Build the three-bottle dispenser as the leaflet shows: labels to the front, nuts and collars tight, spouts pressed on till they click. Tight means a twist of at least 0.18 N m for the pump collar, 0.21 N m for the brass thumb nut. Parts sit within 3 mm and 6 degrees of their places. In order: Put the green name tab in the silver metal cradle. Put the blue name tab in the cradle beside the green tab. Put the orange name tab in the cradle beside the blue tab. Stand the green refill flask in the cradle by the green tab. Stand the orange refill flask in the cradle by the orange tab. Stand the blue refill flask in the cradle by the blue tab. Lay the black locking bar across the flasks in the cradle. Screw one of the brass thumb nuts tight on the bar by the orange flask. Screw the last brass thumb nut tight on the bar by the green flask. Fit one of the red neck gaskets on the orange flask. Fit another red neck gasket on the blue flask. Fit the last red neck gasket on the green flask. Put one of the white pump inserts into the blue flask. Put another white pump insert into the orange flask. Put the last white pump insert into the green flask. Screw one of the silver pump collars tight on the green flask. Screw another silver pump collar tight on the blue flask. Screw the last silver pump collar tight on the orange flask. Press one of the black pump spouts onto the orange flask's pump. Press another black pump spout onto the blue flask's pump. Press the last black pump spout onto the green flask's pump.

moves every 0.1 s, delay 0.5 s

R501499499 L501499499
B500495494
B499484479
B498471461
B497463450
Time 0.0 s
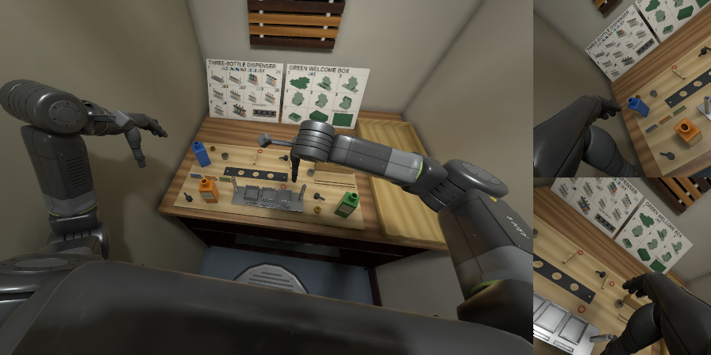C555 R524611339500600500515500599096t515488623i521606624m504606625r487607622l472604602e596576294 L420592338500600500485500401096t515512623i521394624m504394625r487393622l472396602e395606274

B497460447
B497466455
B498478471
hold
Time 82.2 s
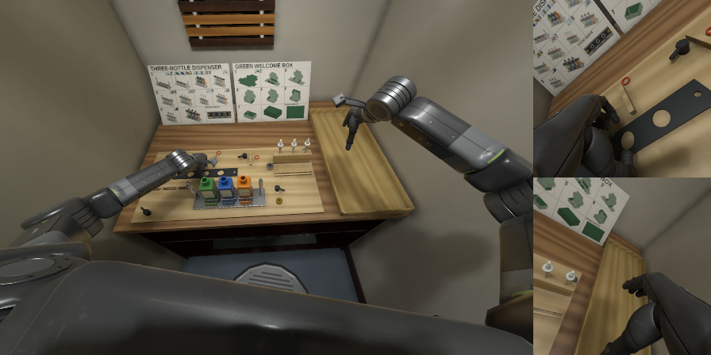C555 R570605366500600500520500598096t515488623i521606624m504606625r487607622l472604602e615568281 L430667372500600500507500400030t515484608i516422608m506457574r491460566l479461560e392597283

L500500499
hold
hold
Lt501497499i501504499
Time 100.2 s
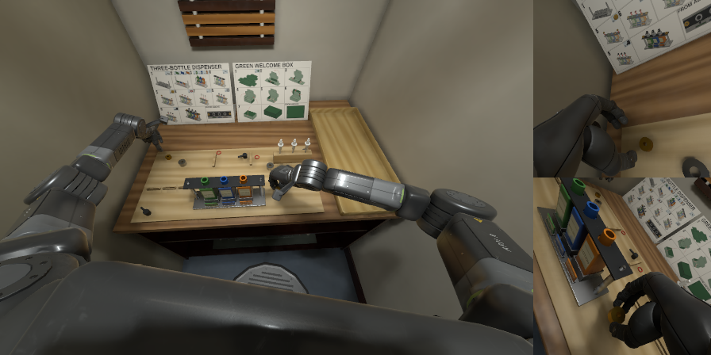C555 R510639337500600500441500581019t515528624i525563626m506562625r490540558l479539553e598587287 L378647396500600500544500410042t515482624i524425625m506425625r490460566l479461560e394584296

R493520501500501500500i498491497r500502499l500501499
R501515499
R502505499
hold
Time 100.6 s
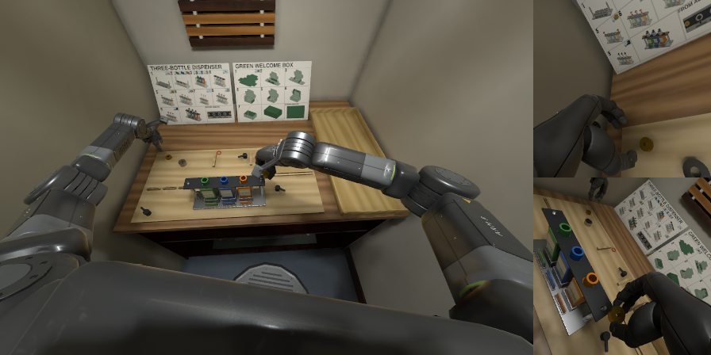C555 R498625341500600500444500583019t515528625i525563626m506562625r490542557l478541552e587582295 L378647396500600500544500410042t515482624i524425625m506425625r490460566l479461560e394584296

hold
R500499499
R501500500499500501500
R501501501
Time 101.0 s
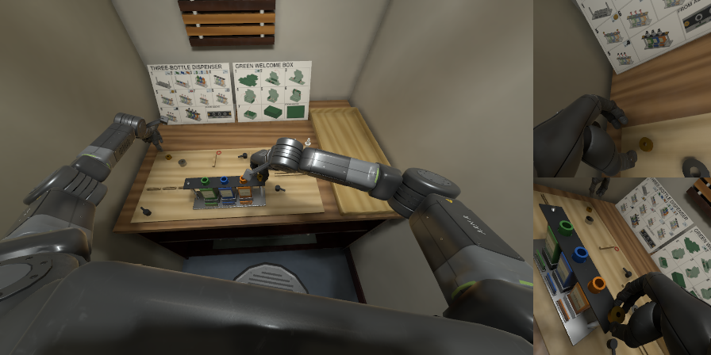C555 R496631341500600500445500584019t515528625i525563626m506561625r490543556l478542551e585585295 L378647396500600500544500410042t515482624i524425625m506425625r490460566l479461560e394584296

R502502501499500501500
R501502500
R501502499
R501502499
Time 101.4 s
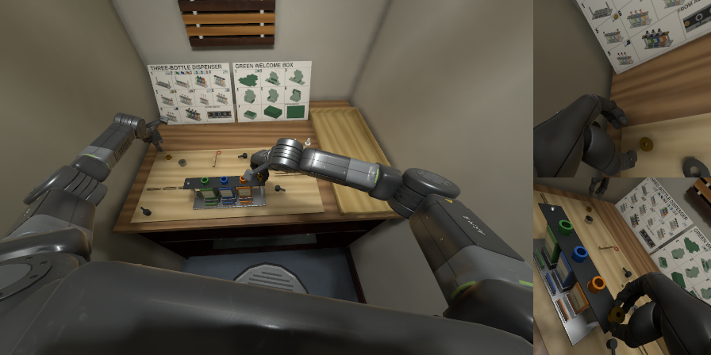C555 R496631341500600499445500584019t515528625i524563626m506561625r490543556l478542551e585585295 L378647396500600500544500410042t515482624i524425625m506425625r490460566l479461560e394584296

R501502499
R501502499
hold
hold
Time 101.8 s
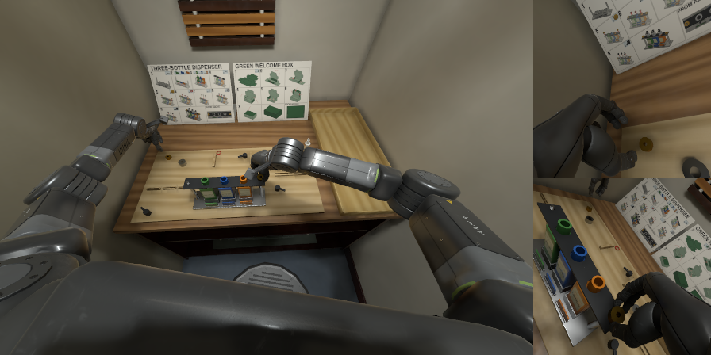C555 R496633342499600498445501584019t515528625i524563626m506561625r490543556l478542551e585585295 L378647396500600500544500410042t515482624i524425625m506425625r490460566l479461560e394584296

R500500498t502510498i499494498m500497499
Rt501503500i499498500m500499500
R501501498t500499500i500501500m500501500
R502501499t500499500i500501500m500501500
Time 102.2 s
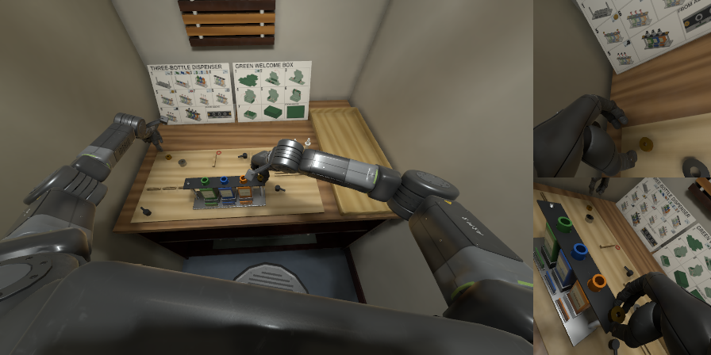C555 R496634342499600498445501584020t515528625i525563626m506562625r490543556l478542551e585586294 L378647396500600500544500410042t515482624i524425625m506425625r490460566l479461560e394584296

R506501501501500499500t500498500i500502500m500502500
R510500505502500499500t500498500i500502500m500502500
R508499510t500495500i500507500m500506500r500499501l500499501
R501499511t500497500i499507499m500507500r500499502
R484498498i499504499r500498506l501498505
R472498482r500499504l501499504
R482498472i500499500r500499507l501499506
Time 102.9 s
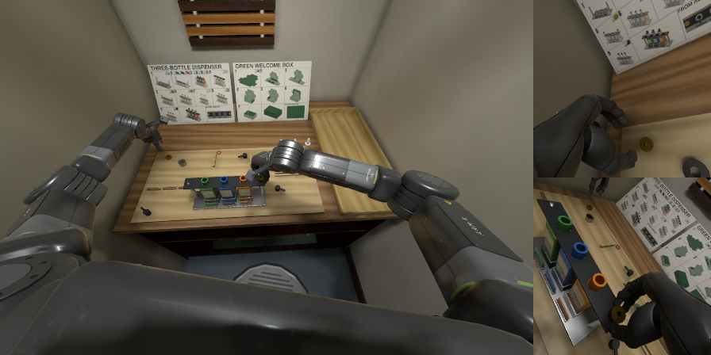C555 R497634343500600499445501584024t515526625i525566626m506564625r490543556l478542551e586586294 L378647396500600500544500410042t515482624i524425625m506425625r490460566l479461560e394584296

R502498474t506505499r500499505
R526499493t502503499r500499503l500499503e522501491
R534500513t500501500r500500502e522496493
R522501525m499494499r500500501l500500501e506494500
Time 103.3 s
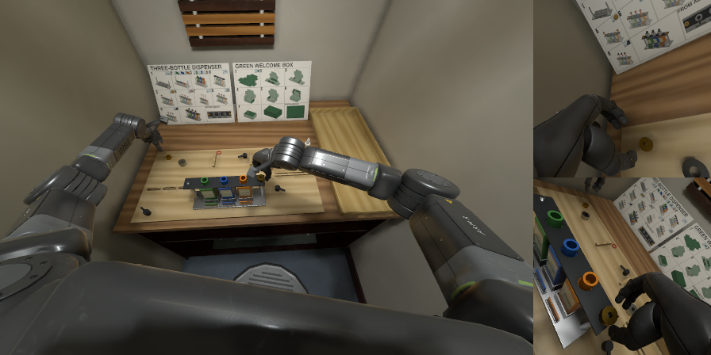C555 R495634344500600500445500584037t510519625i524572625m506571625r490541560l478540554e581586295 L378647396500600500544500410042t515482624i524425625m506425625r490460566l479461560e394584296

R500500524m499494499e487496507
R476498505i499496500m500499500
R468499484i500499500
R482499472
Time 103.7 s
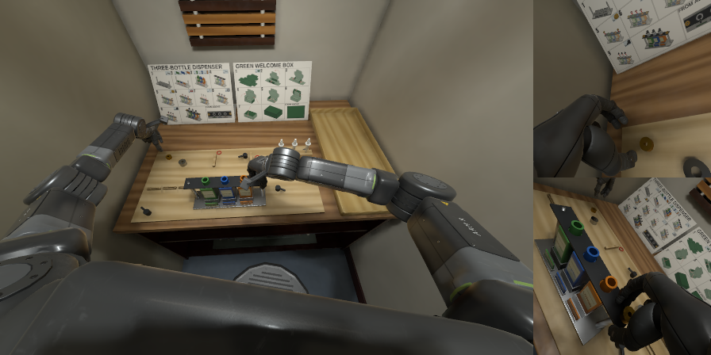C555 R497634339499600501445499583036t516523624i524572626m507578626r490540565l478539559e588586293 L378647396500600500544500410042t515482624i524425625m506425625r490460566l479461560e395584296

R502498474t506505500
R526499494
R534500514t501501500
R523500526
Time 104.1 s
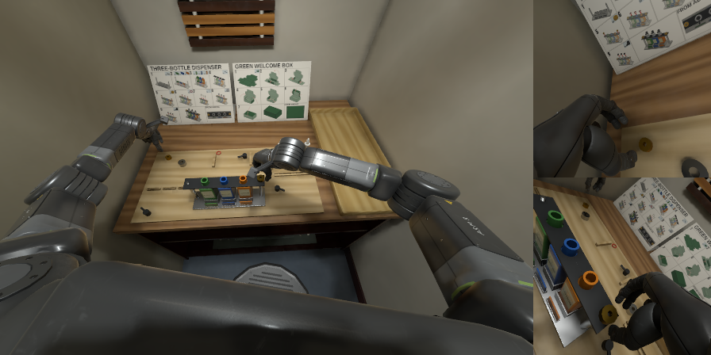C555 R494635344500600500445500584036t510520625i524571626m506570625r490540566l478539559e581587295 L378647396500600500544500410042t515482624i524425625m506425625r490460566l479461560e394584296

R501500524m499494498
R476499504i499497499m500499499
R467499484
R481498472m500501501e490509499
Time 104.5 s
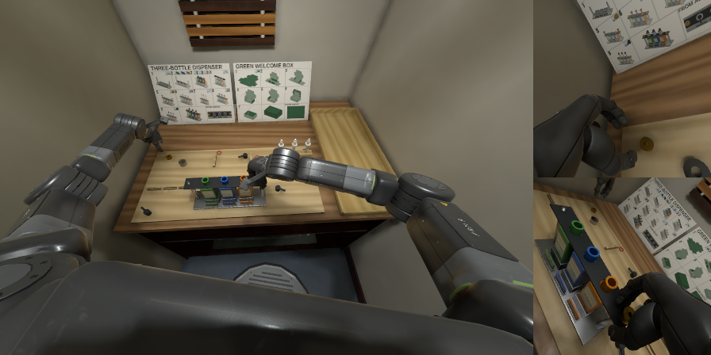C555 R497634339499600501444499583036t516523625i524571626m508577627r490540566l478539559e588586293 L378647396500600500544500410042t515482624i524425625m506425625r490460566l479461560e395584296

R502498474t505505499e508507494
R526499494t501502499e522501492
R535500514
R523500526
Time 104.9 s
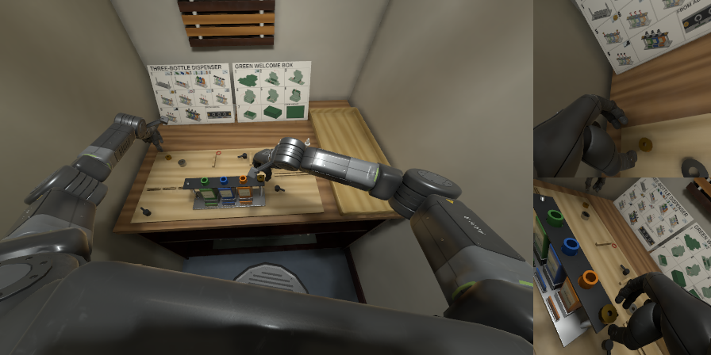C555 R494635344500600500445500584036t511520625i524571625m506570625r490540566l478539559e581586295 L378647396500600500544500410042t515482624i524425625m506425625r490460566l479461560e394584296

R501500524t500499500i499496500m499494498 L502498499
R476499504m500498499
R467499484
R481498473m500501500
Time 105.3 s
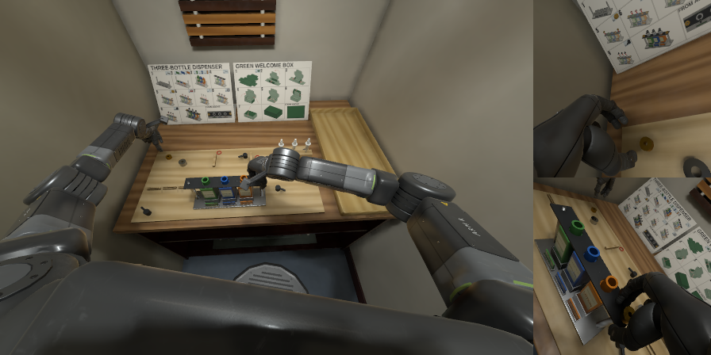C555 R497634339499600501445499583036t515523624i524571625m507577627r490540566l478539559e588586293 L378647396500600500544500410042t515482624i524425625m506425625r490460566l479461560e395584296

R503498475t504505500
R527500493
R534500513
R522500526m499494499
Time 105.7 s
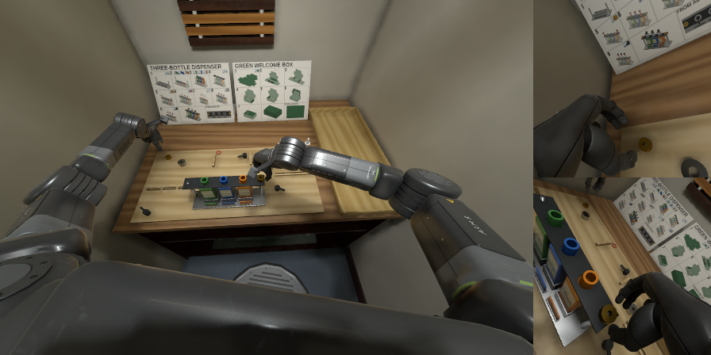C555 R494634344500600500445500584036t511520624i524571625m506570625r490540566l478539559e581586295 L378647395500600500544500410042t515482624i524425625m506425625r490460566l479461560e394584296

R500501524m499493499
R476499504m500498500e474504508
R467498485
R482498473m500501500
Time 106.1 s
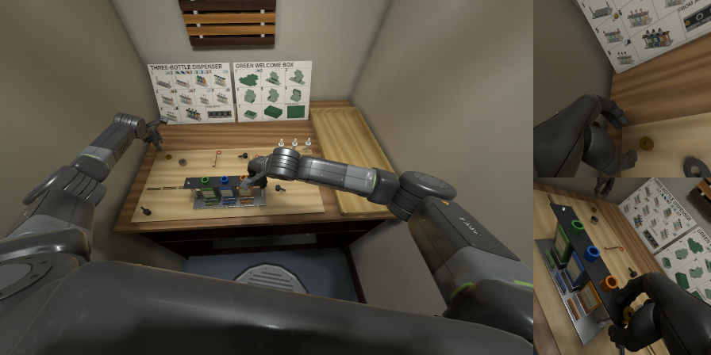C555 R497634339499600501445499583037t515523624i524571626m507578626r490540566l478539559e588585294 L378647396500600500544500410042t515482624i524425625m506425625r490460566l479461560e395584296

R503498474m500501500
R526499493
R534499514500500500500
R522500526
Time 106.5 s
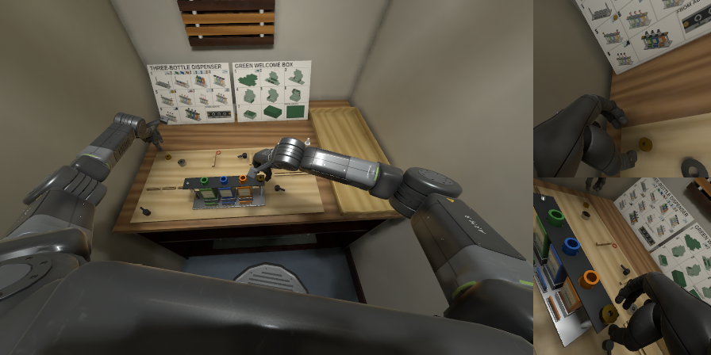C555 R494635344500600500445500584036t511520624i524571626m506570625r490540566l478539559e581586295 L378647395500600500544500410042t515482624i524425625m506425625r490460566l479461560e394584296

R501501524m499493499
R477499504m500499500
R468498485
R481498473
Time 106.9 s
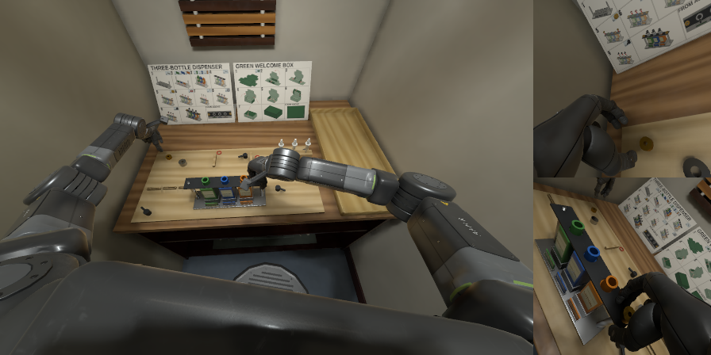C555 R497634338499600501445499583036t515523624i524571626m507578626r490540566l478539559e588586293 L378647396500600500544500410042t515482624i524425625m506425625r490460566l479461560e395584296

R502498475e508508493
R526500494
R534500514
R523500526m499495499
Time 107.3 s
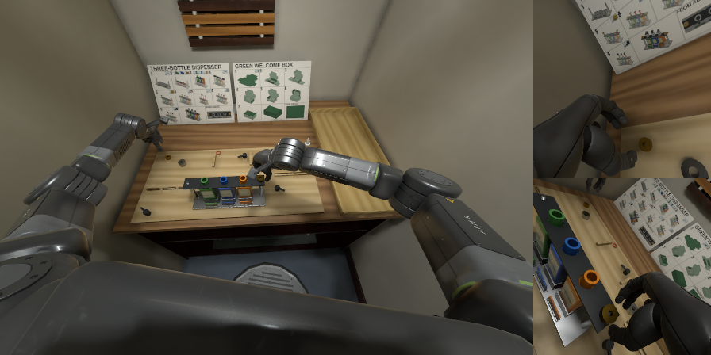C555 R494635344500600500445500584036t511520624i524571626m506570625r490540566l478539559e581585296 L378647396500600500544500410042t515482624i524425625m506425625r490460566l479461560e394584296

R501500524m499494498
R476499504m500499500
R468498486
R486498483
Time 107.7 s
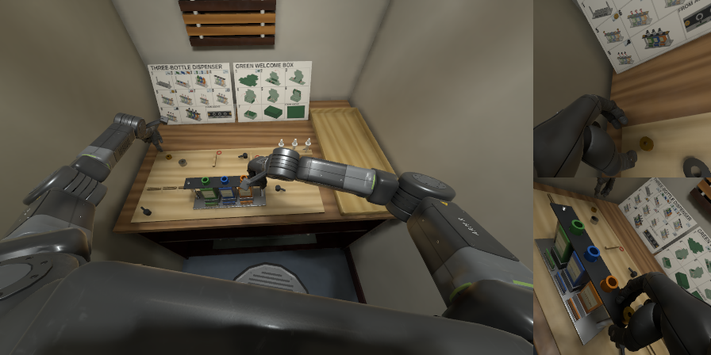C555 R497634339500600501444499583036t515523624i524571626m507577627r490540566l478539559e588586293 L378647396500600500544500410042t515482624i524425625m506425625r490460566l479461560e395584296

R508498492
R517500499
hold
hold
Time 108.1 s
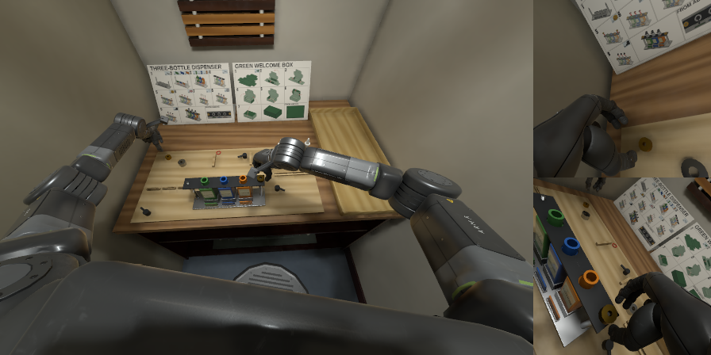C555 R494635344500600500445500584036t511520624i524571626m506570625r490540566l478539559e581585296 L378647396500600500544500410042t515482624i524425625m506425625r490460566l479461560e394584296

hold
hold
hold
R507498503
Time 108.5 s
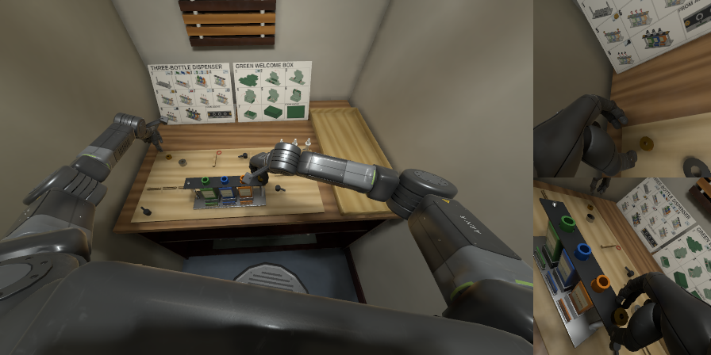C555 R496635341500600500445500583033t515523624i524571626m506571625r490540566l478539559e585585295 L378647396500600500544500410042t515482624i524425625m506425625r490460566l479461560e394584296

R512498507
R510499512
R500499511
R483498498
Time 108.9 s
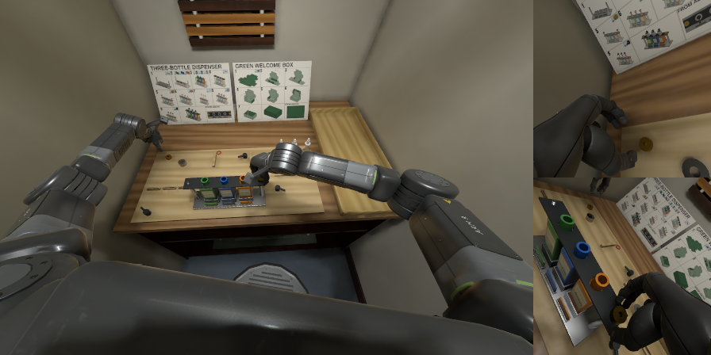C555 R495635341500600500445500583033t515523624i524571626m506571625r490540566l478539559e585585295 L378647396500600500544500410042t515482624i524425625m506425625r490460566l479461560e394584296

R472498482
R483499472t502501500
R502499474t505506500e508508493
R526500493t501502500e522502490
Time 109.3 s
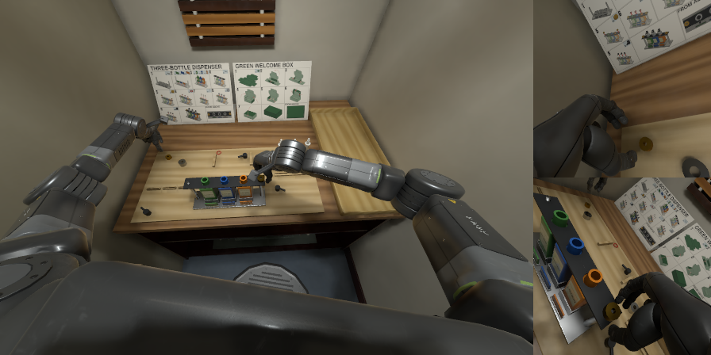C555 R498635345500600500445500583033t515523624i524571626m506571625r490540566l478539559e585584295 L378647396500600500544500410042t515482624i524425625m506425625r490460566l479461560e394584296

R533499513e522495493
R522500525e507493501
R501501524m499494498
R477499504m500499499
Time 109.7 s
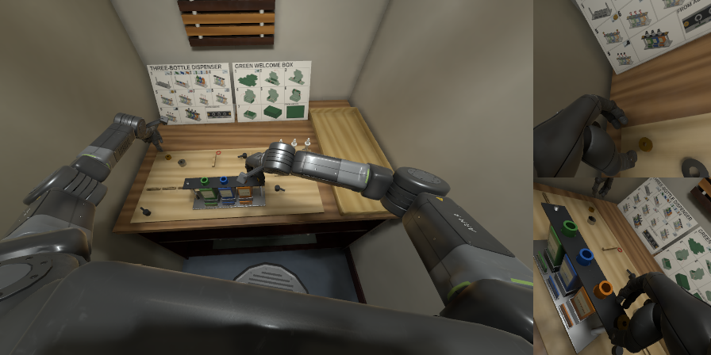C555 R492634339500600500445500583034t515522624i524571626m506571625r490540566l478539559e583586295 L378647395500600500544500410042t515482624i524425625m506425625r490460566l479461560e394584296

R468498485
R481498473
R503498474t505505500m500500501
R526500493
